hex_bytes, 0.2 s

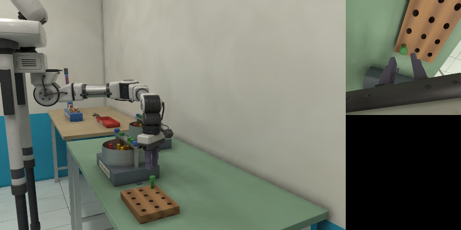R -75 354 964, 0 100 0, -49 0 -87, 31. Base. Camera 1290, 0 17 99, 100 -1 0

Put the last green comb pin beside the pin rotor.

80E8098B8800800800B6B800800800
